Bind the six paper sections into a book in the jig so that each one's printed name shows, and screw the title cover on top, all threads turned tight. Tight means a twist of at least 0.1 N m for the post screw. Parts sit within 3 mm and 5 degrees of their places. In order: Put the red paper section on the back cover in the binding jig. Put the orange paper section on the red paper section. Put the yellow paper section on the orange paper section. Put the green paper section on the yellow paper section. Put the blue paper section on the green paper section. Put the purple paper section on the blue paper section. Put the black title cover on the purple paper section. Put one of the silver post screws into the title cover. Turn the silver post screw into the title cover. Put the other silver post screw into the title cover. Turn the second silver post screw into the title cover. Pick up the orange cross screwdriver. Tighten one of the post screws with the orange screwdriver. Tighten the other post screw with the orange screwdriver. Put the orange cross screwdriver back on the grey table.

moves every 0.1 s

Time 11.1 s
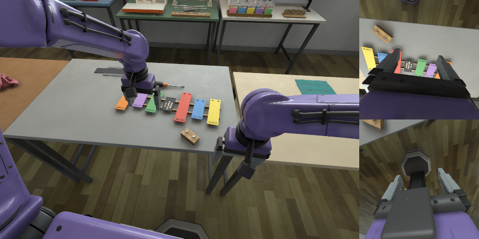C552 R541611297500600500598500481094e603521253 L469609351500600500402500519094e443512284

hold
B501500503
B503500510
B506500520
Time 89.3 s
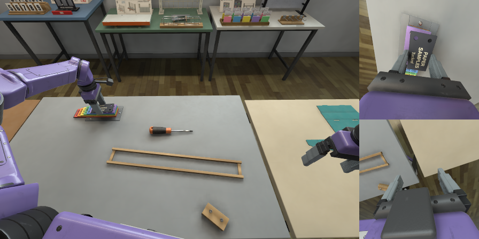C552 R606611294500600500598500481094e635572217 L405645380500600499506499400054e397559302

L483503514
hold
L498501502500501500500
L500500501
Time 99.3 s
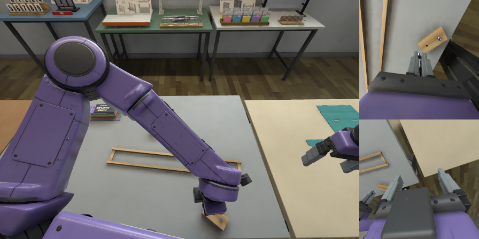C552 R605611294500600500598500481094e635572217 L521640277500600500515500401009e458544311

L456500548500451500500e440496506
L449500556500444501500
L444500561500439501500
L442500564500436501500
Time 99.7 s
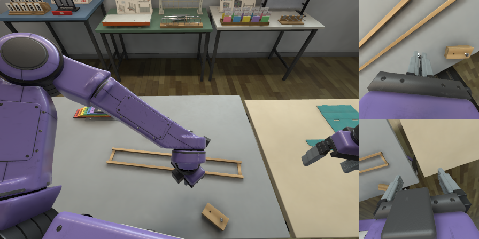C552 R606611294500600500598500481094e635572217 L505640295500600499571499429009e437543313

L440500564500434501500
L440500565501433501500
L440500565501433501500
L440500566501434501500
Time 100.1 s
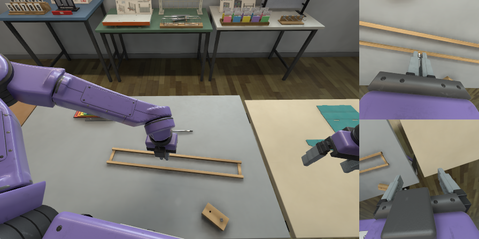C552 R606611294500600500598500481094e635572217 L485640317501600500600499498009e413546308

L440500566500434501500
L440500566500434501500
L439500566500433501500
L440500567500433501500
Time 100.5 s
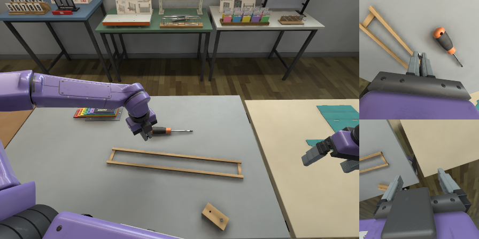C552 R606611294500600500598500481094e635572217 L466640338501600499574500567009e400550301

L439500567500433502500
L440500567500434502500
L439500566501434502500
L440500566501434501500
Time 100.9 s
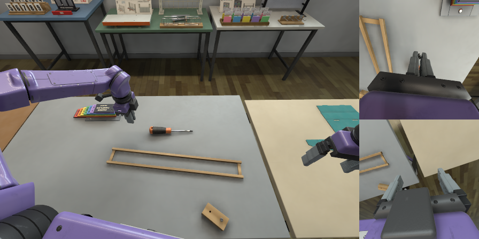C552 R606611294500600500598500481094e635572217 L446640360500600499508501600009e396554300

L441499565501435501500
L444499562501438501500
L450500556501444501500
L458502548501452501500
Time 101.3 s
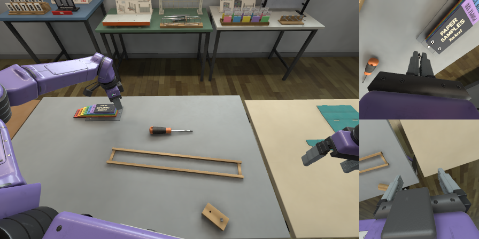C552 R606611294500600500598500481094e635572217 L428640379500600499442501582009e400558304

L468504538501463501500
L477506528501473501500
L486505518501484500500
L492504510501491500500
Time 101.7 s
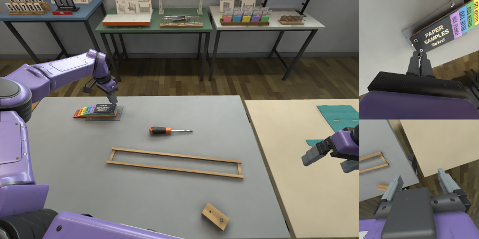C552 R606611294500600500598500481094e635572217 L420642388500600499420500561009e406563309

hold
hold
hold
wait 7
L500500499
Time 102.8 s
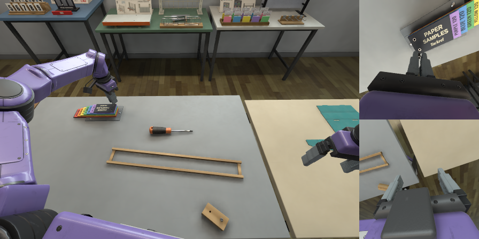C552 R606611294500600500598500481094e635572217 L420642389500600500419500559009e407563310

L499500498
L497501496
L496502494
L496502494
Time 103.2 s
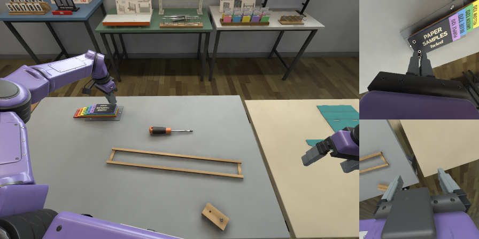C552 R606611294500600500598500481094e635572217 L419643388500600500419500559009e405563309

L497502495
L498502497
L499503498
L499502500
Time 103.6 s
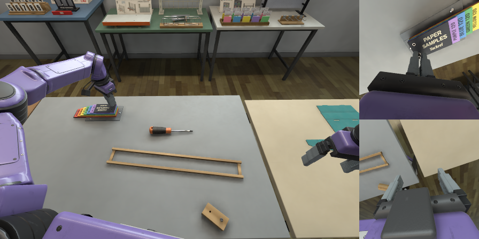C552 R606611294500600500598500481094e635572217 L418644387500600500419500559009e404563308

hold
L500500501
hold
L501500500
L501500499
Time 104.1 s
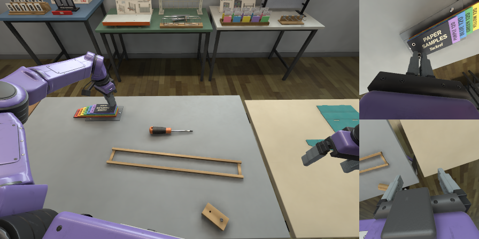C552 R606611294500600500598500481094e635572217 L418644387500600500419500559009e404563308

hold
L500501499
hold
L500502500
L500502500
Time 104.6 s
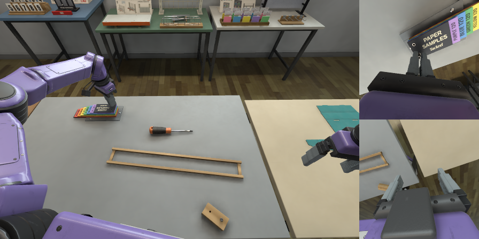C552 R606611294500600500598500481094e635572217 L418644387500600500419500559009e404563308

hold
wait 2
L500501500
L500503500
L500505500
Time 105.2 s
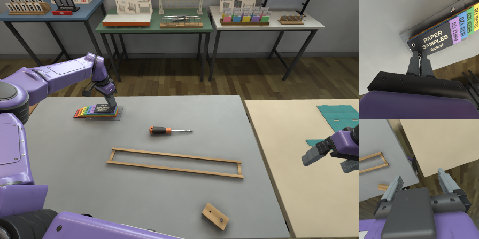C552 R606611294500600500598500481094e635572217 L418645387500600500419500559009e404564308

L500506500
hold
L500503500500504500500
L500502500500525500500
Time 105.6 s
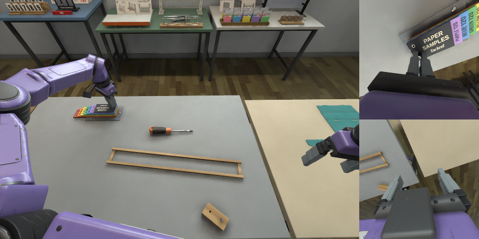C552 R606611294500600500598500481094e635572217 L418646387500600500421500561009e404564309

L500501500500549500500
L500501500500568500500
L500501500500575500500
L500501500500577500500
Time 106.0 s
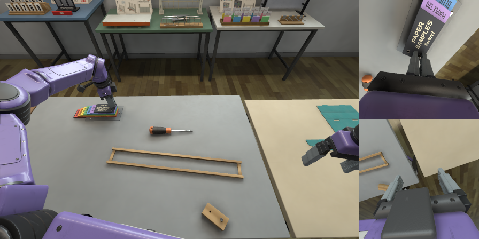C552 R606611294500600500598500481094e635572217 L418646387500600500482500598009e404565309

L500501500500578500500
L500501499500579500500
L500501499500579500500
L500501500499579500500
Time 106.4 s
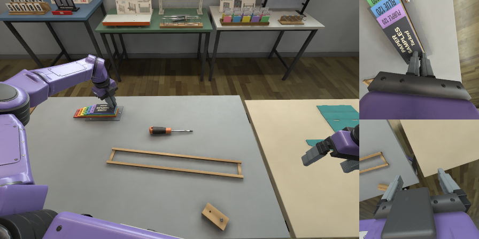C552 R606611294500600500598500481094e635572217 L418646387500600500565500576009e404565308

L500501500499578500500
L500501500499578500500
L500501500500578500500
L500501500500579500500
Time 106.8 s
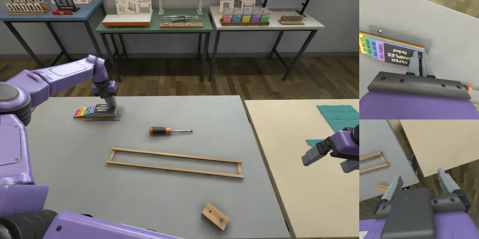C552 R606611294500600500598500481094e635572217 L418646387500600500600500497009e404565309

L500501500500579500500
L500501500500579500500
L500501500500578500500
L500501500500578500500
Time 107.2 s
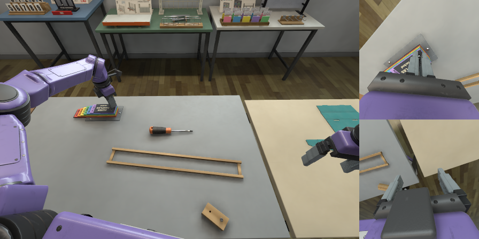C552 R606611294500600500598500481094e635572217 L418646387500600500560500420009e404566308

L500501500499578500500
L500501500499578500500
L500501500499579500500
L500501500500579500500
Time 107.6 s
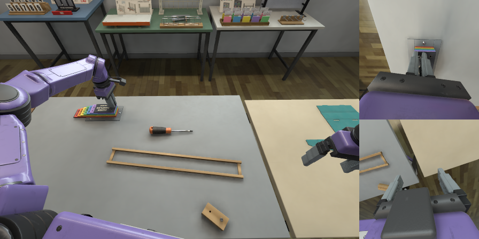C552 R606611294500600500598500481094e635572217 L418647387500600500474500403009e404566309

L500501500500575500500
L500501500500553500500
L500501500499529500500
hold
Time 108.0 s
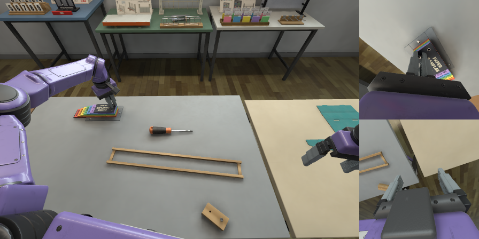C552 R606611294500600500598500481094e635572217 L418647387500600500426500433009e403566308

hold
hold
L500501500500500500500
L500501500500486500510
L500500500500463500507
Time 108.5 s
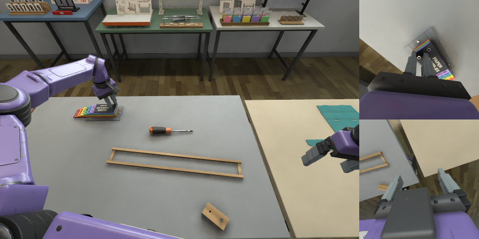C552 R606611294500600500598500481094e635572217 L418647387500600500430500429018e404566309

L500500500500440500500
L500499500500427500500
L500499500500422500500
L500499500500421500500
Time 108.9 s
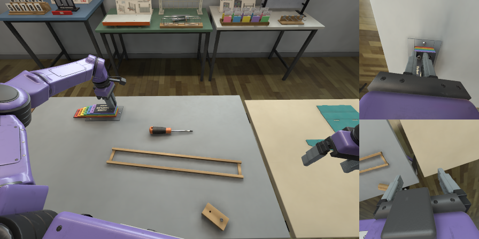C552 R606611294500600500598500481094e635572217 L418647387500600499502499400016e404566308

L500500500500421500500
L500500500500422501500
L500500500500422501500e502496500
L500500500500422501500
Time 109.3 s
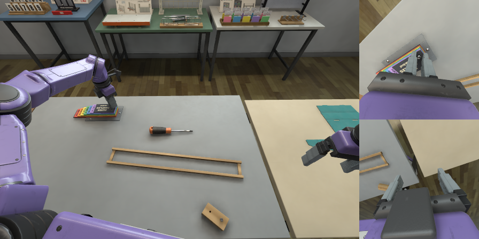C552 R606611294500600500598500481094e635572217 L418647387500600499572500431016e404566309

L500499501501422500500
L500500500501421500500
L500499500500421500500
L500500500500421500500
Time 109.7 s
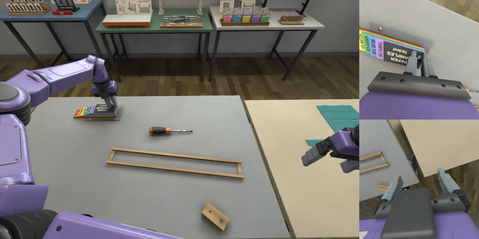C552 R606611294500600500598500481094e635572217 L418647387500600500597500525016e404565309

L500499500500422500500
L500500500500422501500
L500500500500422501500
L500500500500422500500
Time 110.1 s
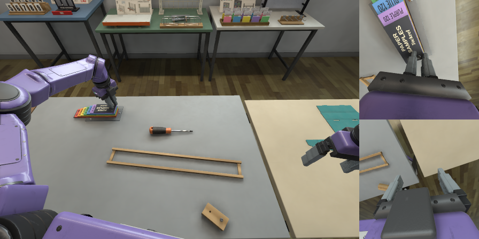C552 R606611294500600500598500481094e635572217 L418647387500600500542500591016e404565309

L500500500500422500500
L500499500500421500500
L500499500500421500500
L500499500500421500500
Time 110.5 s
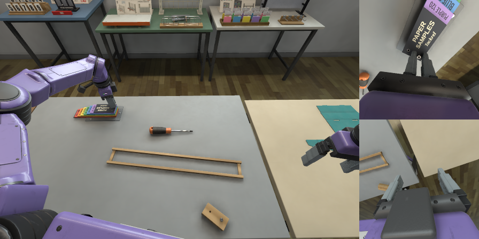C552 R606611294500600500598500481094e635572217 L418647387500600500455500589016e404565309

L500500500500435500500
L500500500500459500500
L500500500500482500483
hold
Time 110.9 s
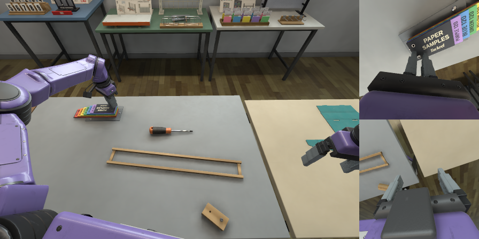C552 R606611294500600500598500481094e635572217 L418647387500600500420500560016e404565309

L500500500500499500500
hold
L500500500500513500500
L500500500500537500500
L500500500500560500500
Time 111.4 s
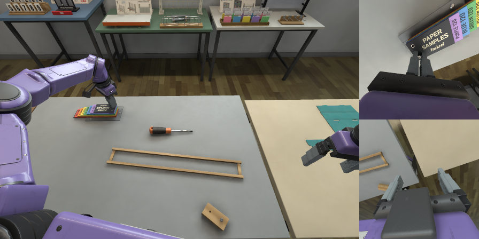C552 R606611294500600500598500481094e635572217 L418647387500600500423500564010e405565309

L500500500500573500500
L500500500500577500500
L500500500500578500500
L500500500500578500500
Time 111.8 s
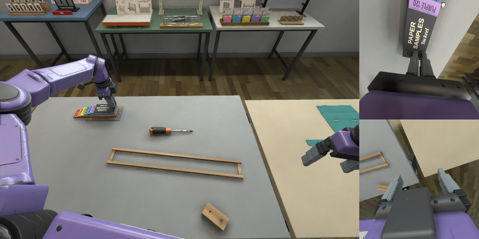C552 R606611294500600500598500481094e635572217 L418647387500600500504500600010e404565309

L500500500500579500500
L500500500500579500500
L500500500500579500500
L500500500500578500500
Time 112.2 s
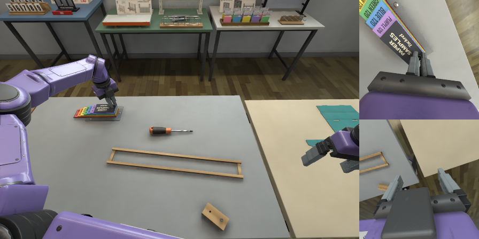C552 R606611294500600500598500481094e635572217 L418647387500600500581500559010e404565309

L500500500500578500500
L500500500500578500500
L500500500500579500500
L501500500499579500500
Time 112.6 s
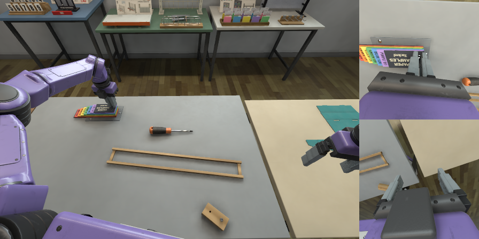C552 R606611294500600500598500481094e635572217 L418647387500600500597500474010e404566308

L501500500499579500500
L501500500500578500500
L501500500500578500500
L501500500500578499500
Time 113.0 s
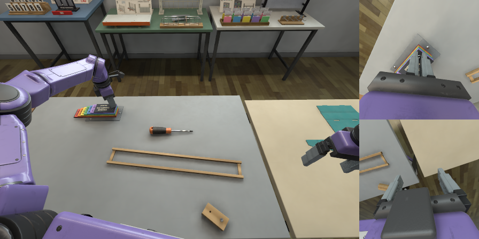C552 R606611294500600500598500481094e635572217 L418647387500600500540500409010e404566309

L501501499500579500500
L501501499499579500500
L501501499499579500500
L501501499499565500500
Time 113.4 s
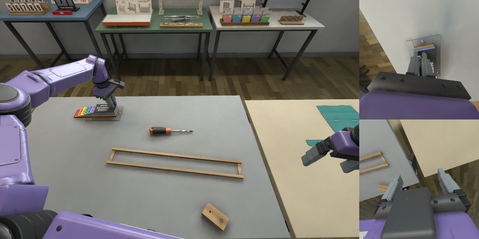C552 R606611294500600500598500481094e635572217 L418647387499600500454500411010e404566308

L501500499499541499500
hold
hold
L501500499500501500500
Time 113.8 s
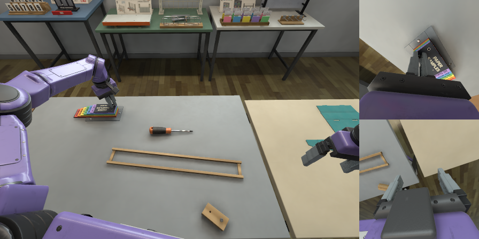C552 R606611294500600500598500481094e635572217 L418647387500600500425500433010e404566308

hold
hold
L501500499500475500510
L501500499500450500507
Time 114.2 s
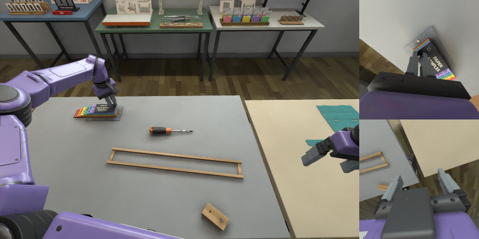C552 R606611294500600500598500481094e635572217 L418647387500600500428500431019e404566308

L501500499500429500500
L500500500500423500500
L500500500500422500500
L500500500500422500500
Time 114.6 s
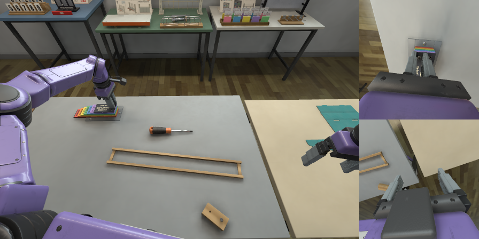C552 R606611294500600500598500481094e635572217 L418647387500600500502500400017e404566309

L500500500500421500500
L500500500500421500500
L500499500500421500500e501496499
L500499500501422501500
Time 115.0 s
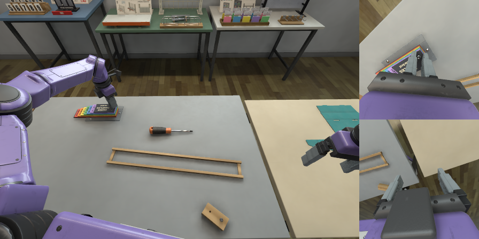C552 R606611294500600500598500481094e635572217 L418647387500600499580499440017e404566309

L500499500500422501500
L500500499500422501500
L500500499500421500500
L500500500500421500500
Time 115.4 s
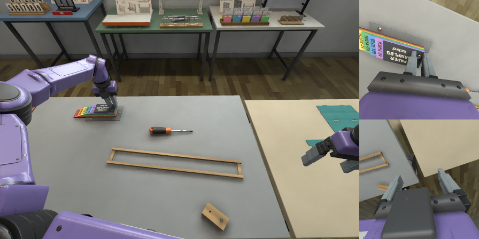C552 R606611294500600500598500481094e635572217 L419647387500600500597500524017e404565309

L499500500500421500500
L500500500500422500500
L500500500500422501500
L500500500500422501500
